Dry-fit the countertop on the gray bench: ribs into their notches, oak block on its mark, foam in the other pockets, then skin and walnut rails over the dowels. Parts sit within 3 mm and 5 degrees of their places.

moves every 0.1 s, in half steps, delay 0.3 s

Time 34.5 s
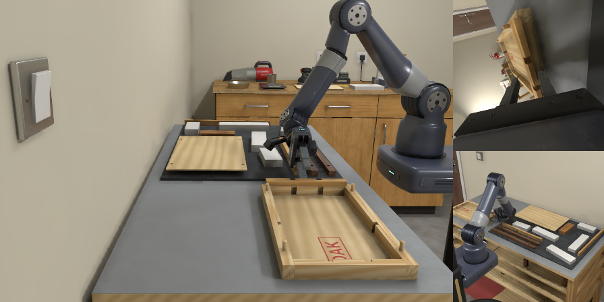C515 R553592515502545411499589545041e589489574

hold
hold
R501498503500500500460
hold
hold
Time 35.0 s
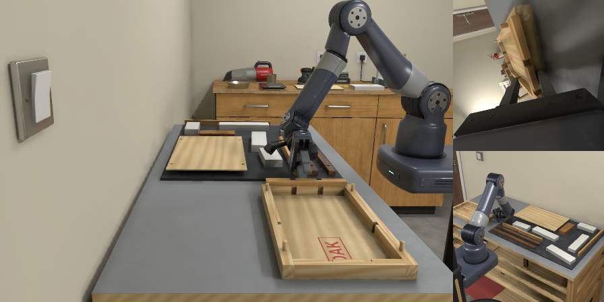C515 R553593512502545411499589545041e588490572

hold
hold
hold
hold
hold
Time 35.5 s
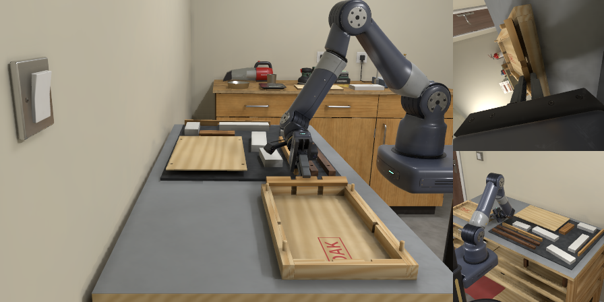C515 R553593512502545411499589545012e588490572

R502472501
R503446503504500499500
R503436516517500500500
R502442529530500500500
R503458537542500501500
R503476544552498502500
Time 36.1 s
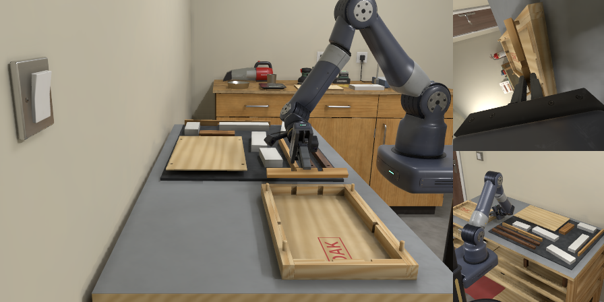C515 R553586512502547412499588547010e592486572

R501488545557498502500
R498496546557500502500
R498504546557500502500
R500508547556500504500
R500510547556500504500
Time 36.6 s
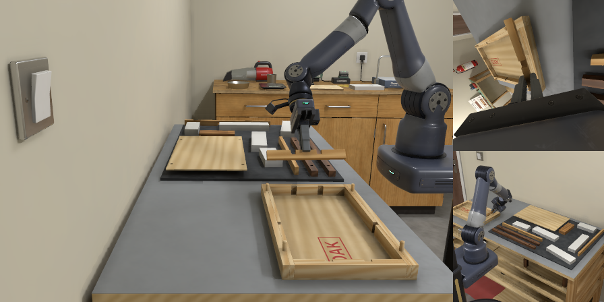C515 R553578521502577436498564577010e609472574

R498512546554500503500
R498512540547500500500
R500510530536500500500
R502506518521500501500
hold
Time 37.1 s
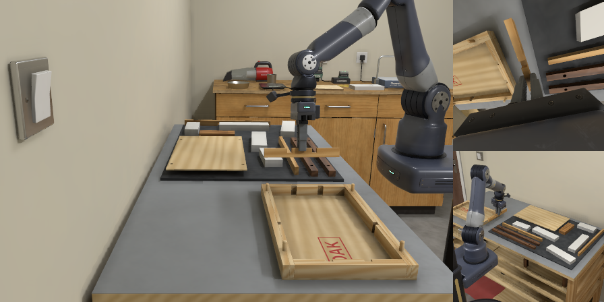C515 R552580535500599486497514599010e615470569

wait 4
R502500501
hold
hold
hold
R501498473
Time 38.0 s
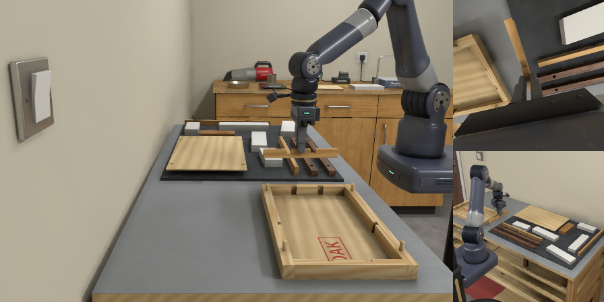C515 R552581537500600499497501600010e614471566

R502498441
R503498410502502501500
R505496389
R506498379499500502500
R507498377
R506496374497502501500
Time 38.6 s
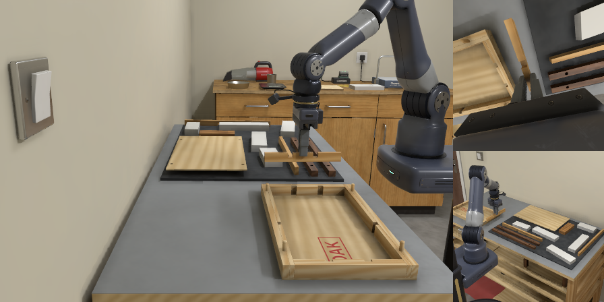C515 R553581526500600500498500600010e613473560

R505496376
R505496376499500502500
R506496379499500502500
R506496379
R504500378497502501500
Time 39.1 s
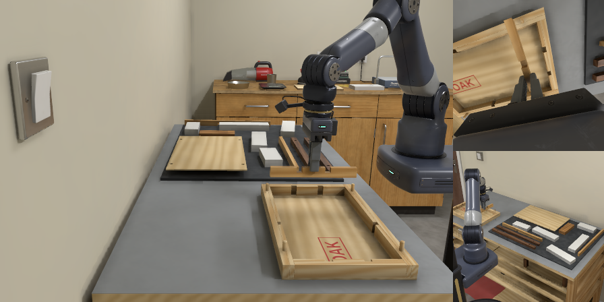C515 R554581491499600500499500600010e610483543

R504516397
R504532425499500502500
R502540460
R501540485
R500522500497500501500
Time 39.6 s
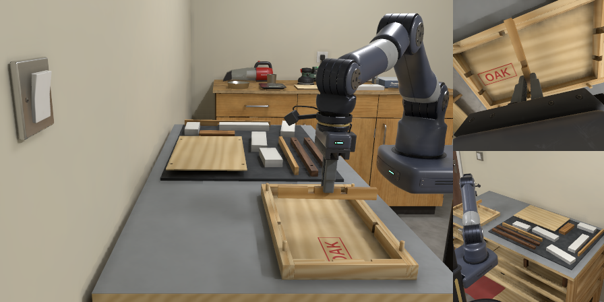C515 R555582458498600500500500600010e607503524

R501506503
hold
hold
hold
hold
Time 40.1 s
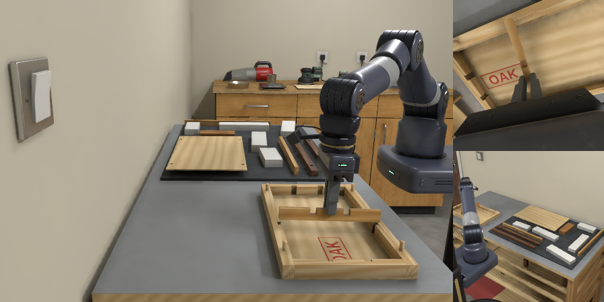C515 R555590453498600500500500600010e606511519

R501496504
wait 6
R499500502500498500500
R496504501500496500500
R497508501
R499508502
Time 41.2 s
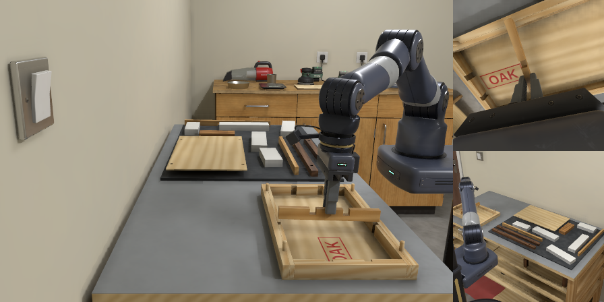C515 R555590453498600500499500600010e606511520

R503504503
R506502502
R506504502
R504506501
R501504503
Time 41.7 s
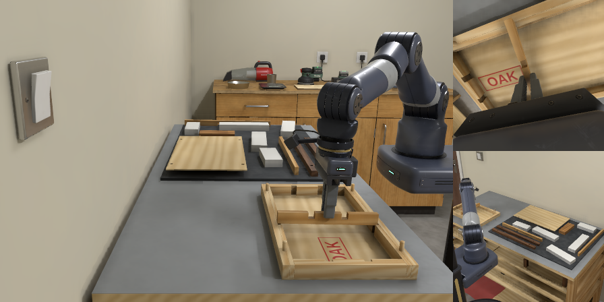C515 R554592453498600500498500600010e605512519

hold
hold
hold
R501508503
R501516503501500498500
R501520503
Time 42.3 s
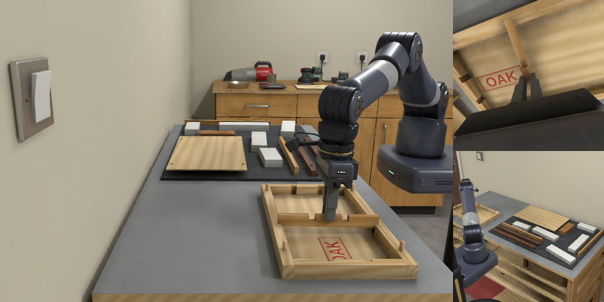C515 R555593453498600500498500600010e605512519

R499518502501500498510
R501512503500500500508
hold
R502498501
hold
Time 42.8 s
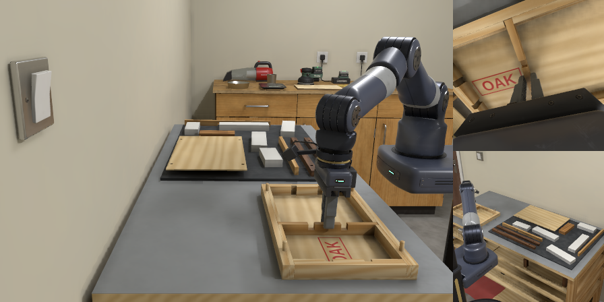C515 R554598453499600500498500600017e604515518

hold
hold
R501470503
R499442508
R489436536498500499500
R476450570
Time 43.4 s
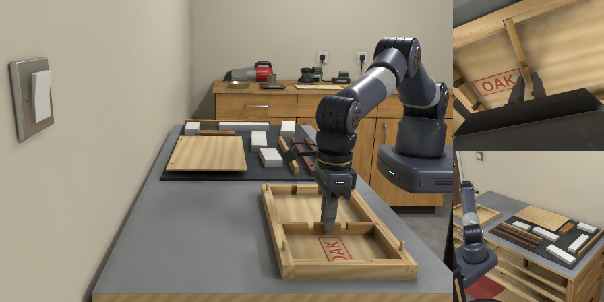C515 R554598453499600500498500600018e604515518

R465470596
R458490608
R455500616
R455500618
R457500616
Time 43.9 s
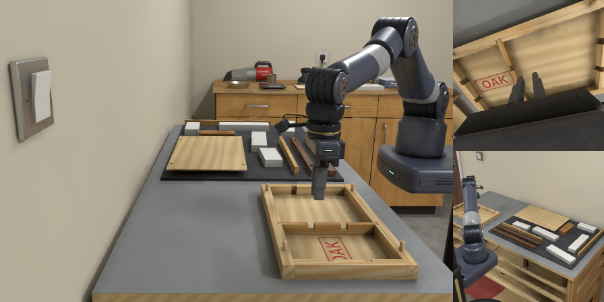C515 R549586466499600499498501600018e604502528

R457500616501502498500
R455500618
R455500616
R458500615
R457502616502502501503
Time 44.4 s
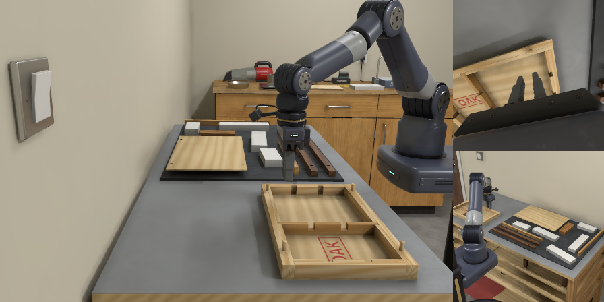C515 R538586494499600499498501600018e599491544

R457500618
R457500618
R455500618
R455500616
R455500616
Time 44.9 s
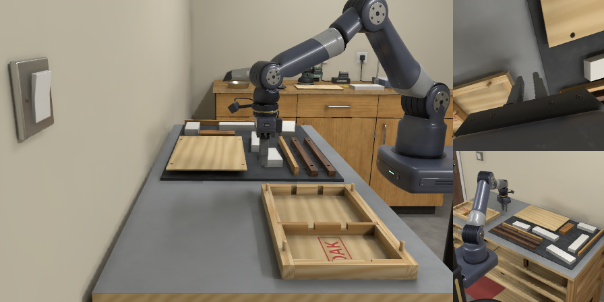C515 R525587529500600500499500600021e594488559

R457500616500502500500
R457500616
R457500616
R459500613
R459500606
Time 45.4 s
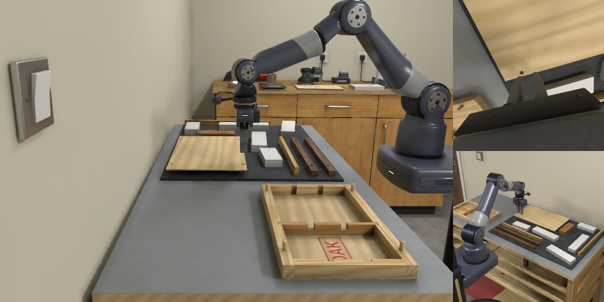C515 R512587561500600499500501600021e587491574

R469500584
R481500559
R491498531
hold
hold
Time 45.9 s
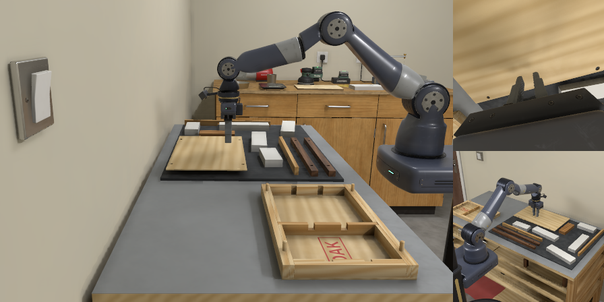C515 R501588589500600499500501600021e580498588

hold
hold
hold
R501498498
hold
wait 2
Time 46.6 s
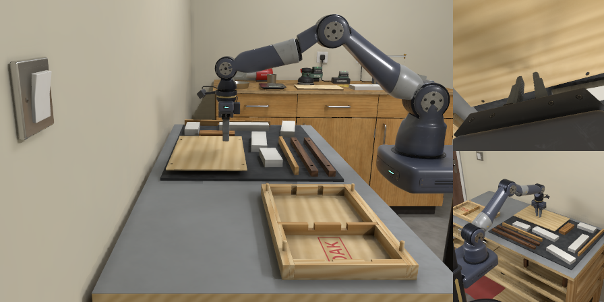C515 R500588593500600500500500600021e580500590

B500498500
B500492500
B499483500
B499473500
B499465500
B499458500
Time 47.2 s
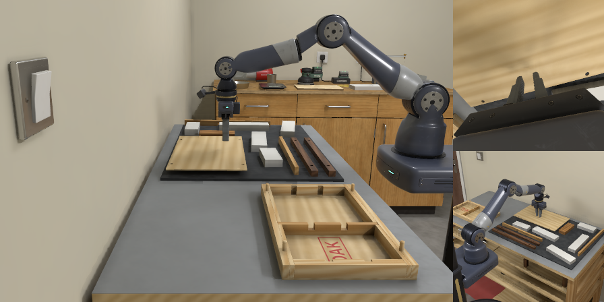C515 R500588593500600500500500600021e580500591

R502500501 B499451500
B499445499
B498439499
B498435500
B498433500
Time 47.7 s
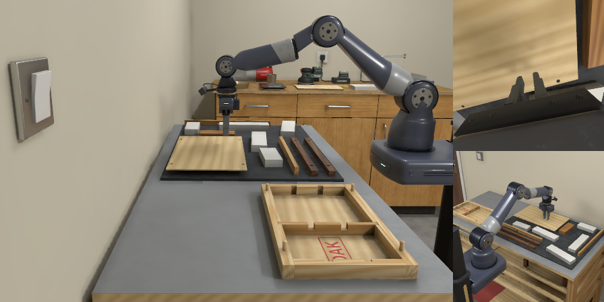C515 R500588614500600500500500600021e580500611

R502498501 B498431499
B498431499
B498431500
B498433500
B498436500
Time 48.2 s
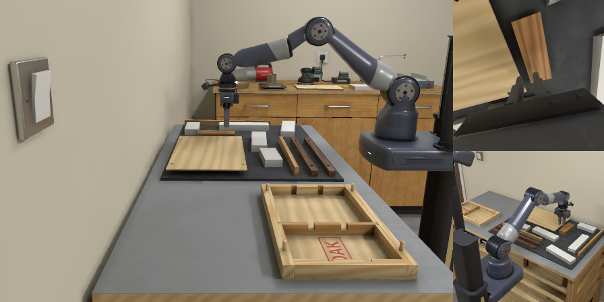C515 R500588646500600500501500600021e580500646

B498440500
B499445500
B499452499
B499460499
B499468500
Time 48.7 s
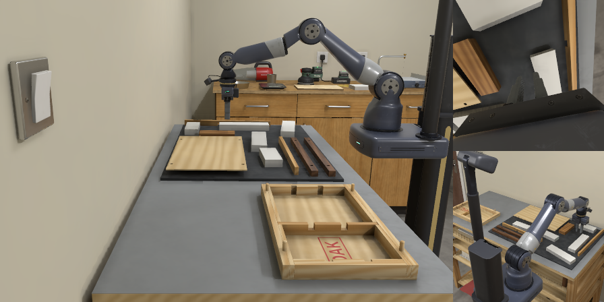C515 R500588686500600499501501600021e580500682

B499475500
B499484500
hold
hold
hold
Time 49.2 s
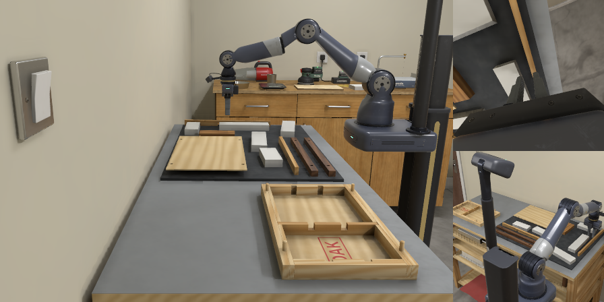C515 R501588707500600499501501600021e581500703

hold
hold
hold
hold
hold
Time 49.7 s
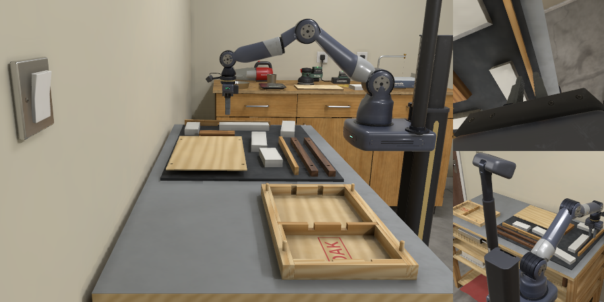C515 R501588709500600500501500600021e581500705

R501516503
R501534503
R503538503
R503532503
R502526501
R500522500
R502514501
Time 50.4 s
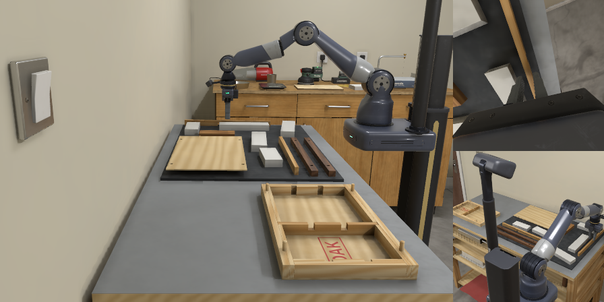C515 R501593709500600500501500600021e579502705

R502504501
hold
R502498501500500500478
R502498501
hold
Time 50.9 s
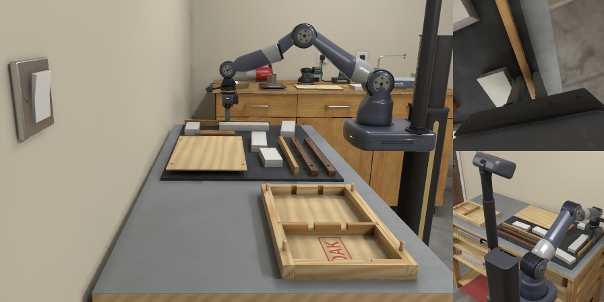C515 R501599709500600500501500600021e578504705

hold
hold
hold
R502470501
R503442499
R508422484499494502500
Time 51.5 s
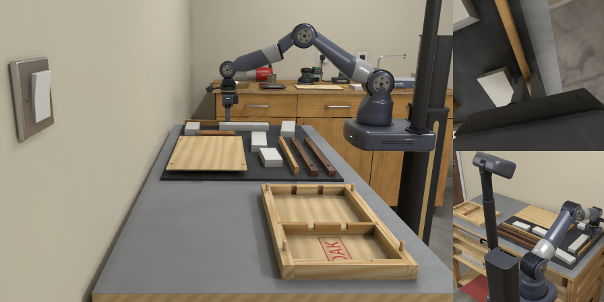C515 R501599709500600500501500600011e578504705

R516422463500484500500
R530448430500470500500
R541484400500458500500
R546500387500454500500
R546502385500454500500
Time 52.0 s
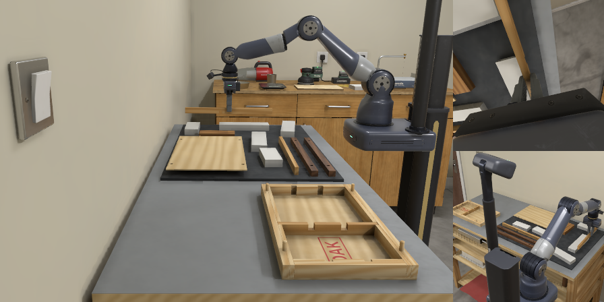C515 R503583703499600500492500600011e583497703

R546502387498452499500
R546500387498452499500
R546500387498454499500
R548500386500454500500
R548500388500452500500
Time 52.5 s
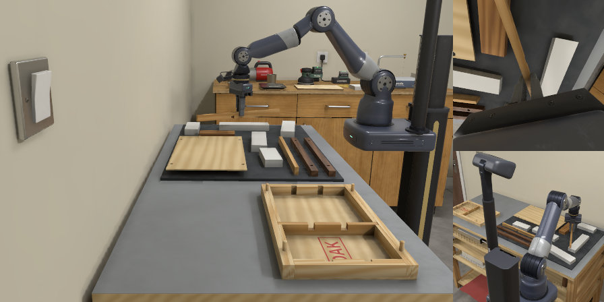C515 R515583672500600499450500587011e590489689

R546500387498452499500
R546500387498454499500
R546502387498454499500
R546502387497452501500
R546500387497452501500
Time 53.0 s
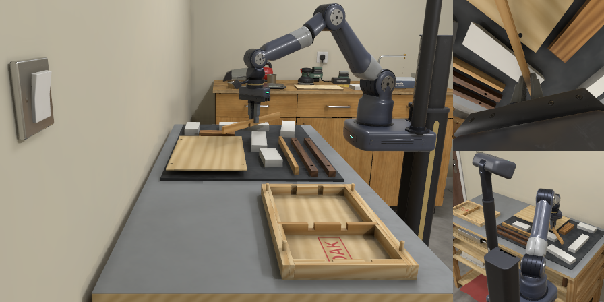C515 R527584640500600499417501556011e596487674

R546498391500454500500
R543500394500456500500
R535500417497466501500
R524500447497478501500
R512498473498488499500
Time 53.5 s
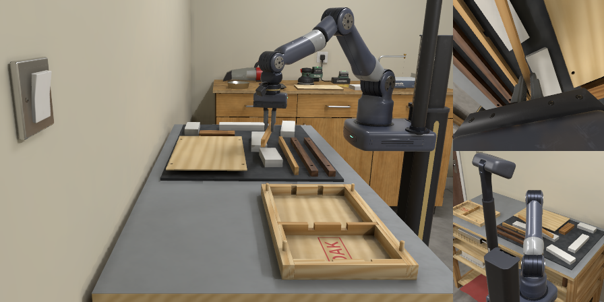C515 R539585609500600499401500515011e600491659

hold
hold
hold
hold
hold
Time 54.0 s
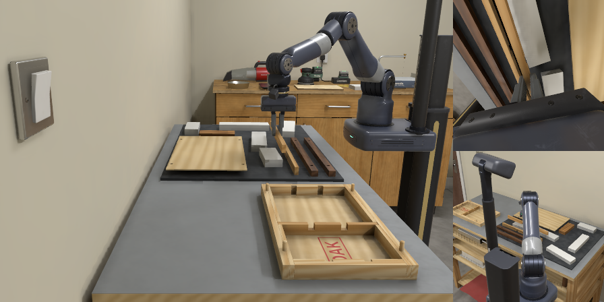C515 R543585598501600498400501499011e602495652

R501496504
hold
hold
R503498503
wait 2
B500504500
B500511500
B500519500
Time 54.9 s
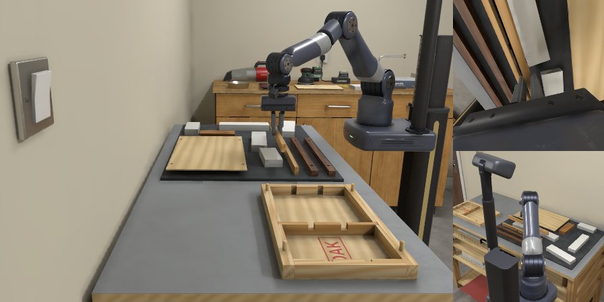C515 R543585599500600498400500500011e602494653

B500527500
B500534499
B500541499
B499547499
B499553499
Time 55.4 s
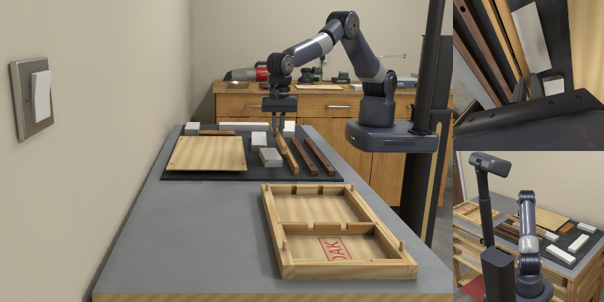C515 R543585591501600498400501500011e602495645

R502498501 B500558499
B500562500
B499566500
B499568499
B500571499
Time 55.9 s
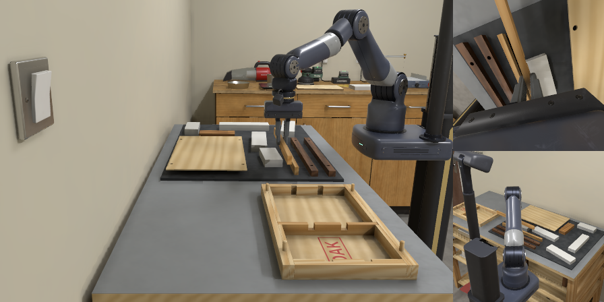C515 R543585565500600498400500500011e603495618

B500572499
B499572499
B499569499
B500567499
B500566499
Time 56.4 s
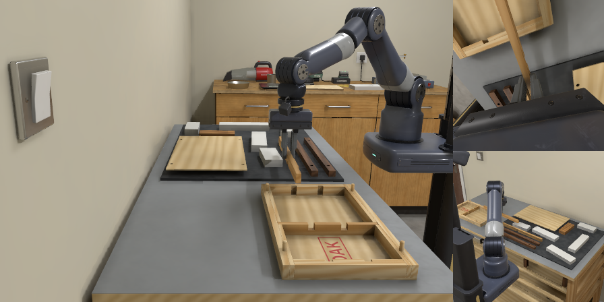C515 R544585528500600498400501500011e603495581

B500562499
B499558499
B499553499
B500547500
B500540500
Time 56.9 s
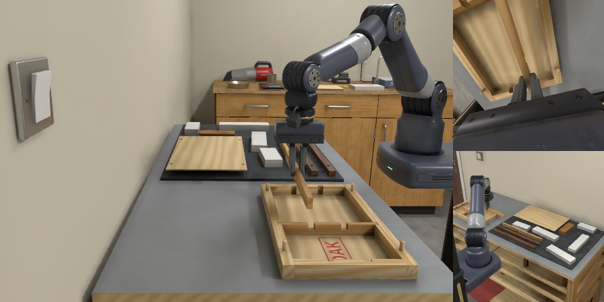C515 R544585492500600498400501501011e604494545

B500533499
B500526499
B500518500
B500510500
hold
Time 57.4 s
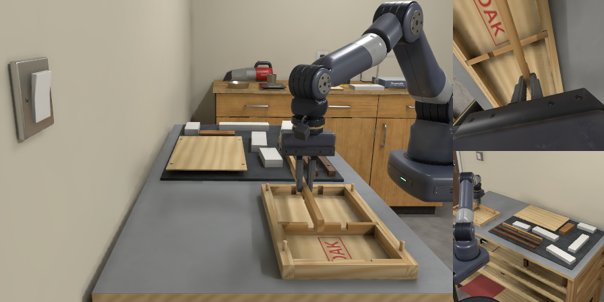C515 R544585468501600498400501501011e604494521

hold
hold
hold
R506512500
R508526501
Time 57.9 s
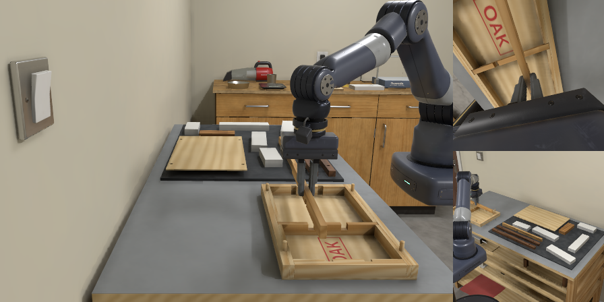C515 R544585463500600498400501501011e604494516

R508530501500498500500
R508526501
R506514500
R504504501
hold
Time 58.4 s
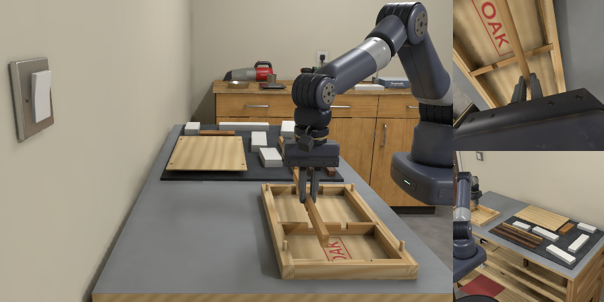C515 R545589463501600498400501501011e603496515

hold
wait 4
R501498498500498500500
R500502494500494500500
R501506496
R502510501
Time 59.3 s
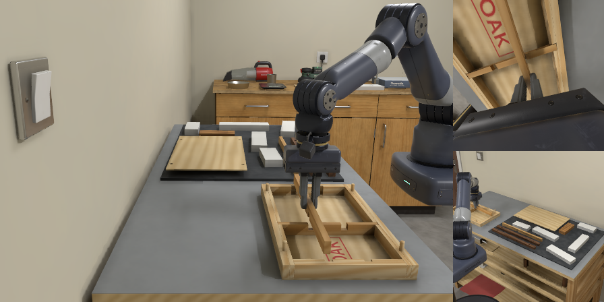C515 R546592463501600498400501500011e603496514

R502506505
R502502507
R501504504
R501508503
R501506503
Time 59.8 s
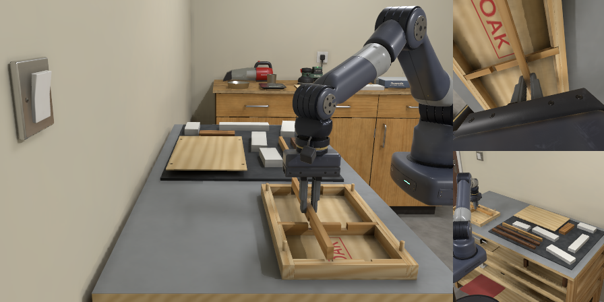C515 R546594462501600498400501498011e603498514

hold
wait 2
R502500501
hold
hold
R503498503
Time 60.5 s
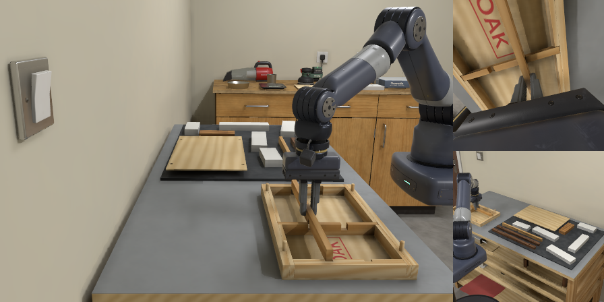C515 R546595462501600498400501498011e602498513

R501498503
hold
R501498503
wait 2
R501500503
R501504503
R502508501502500501500
R502508501
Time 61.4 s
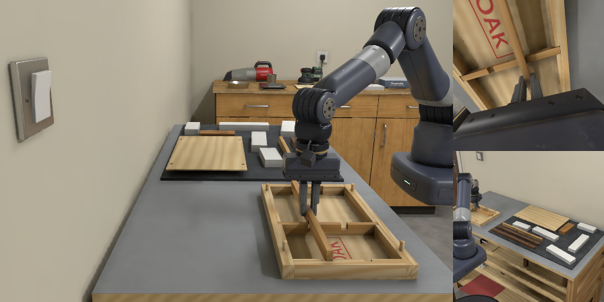C515 R546596462501600498400501498011e602498513

R502508501
R501506503
R501506503
R502508501
R502506501
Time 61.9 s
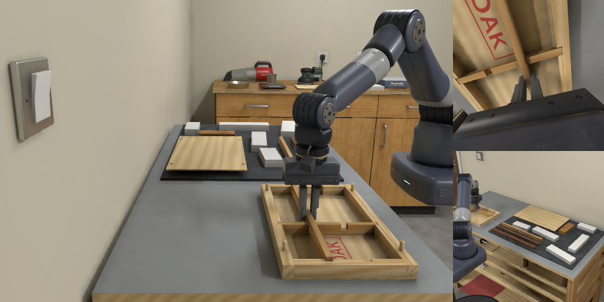C515 R546598462501600499400501498011e602500513

hold
hold
R501498503500500500510
R501498503500500500509
hold
hold
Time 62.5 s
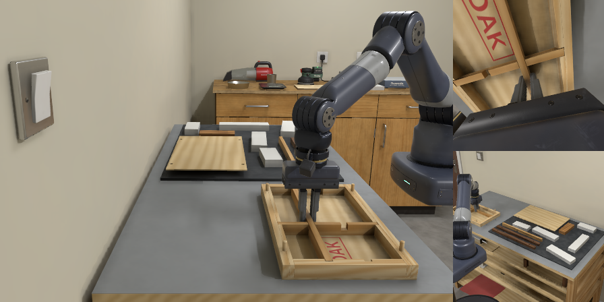C515 R546600462501600499400501498011e601501512

hold
hold
R502472501
R502444505
R505428527
R505434555
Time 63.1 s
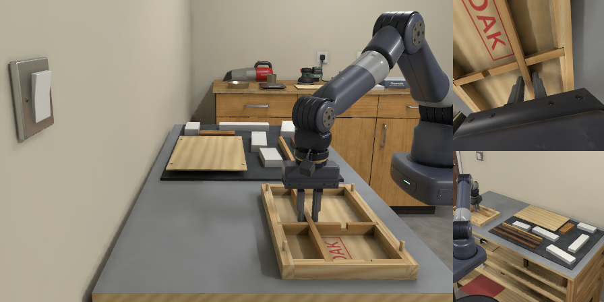C515 R546600462501600500400501498020e601501512

R504456587
R506484613
R507496622
R506498624
R507498626
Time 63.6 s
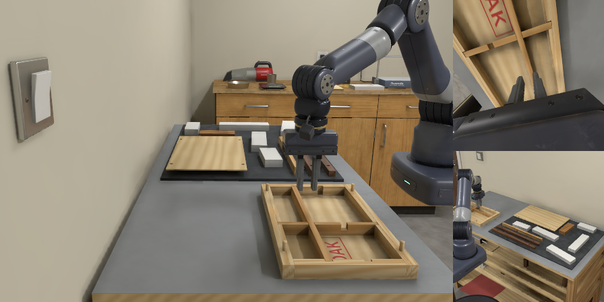C515 R546585476500600499400500498020e606489521

R507498626
R507498622
R506498624
R506498624
R506498624
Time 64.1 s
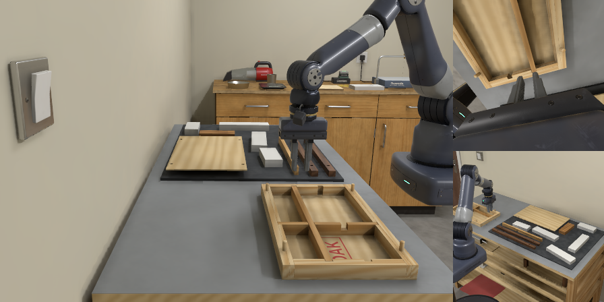C515 R548585510500600499400500498020e610477538

R507498622
R506498624
R505498625502502501500
R507498622
R507498622
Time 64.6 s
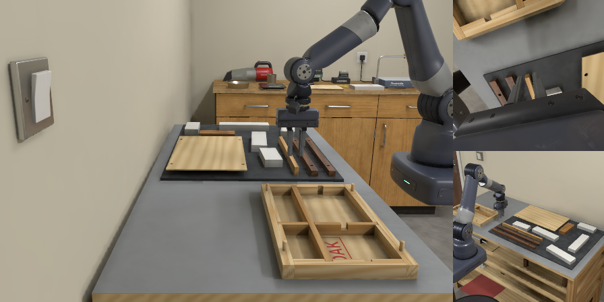C515 R549585543500600499400500498020e613472553

R506498624500500500503
R505498621
R504500612
R503514578
R503528544
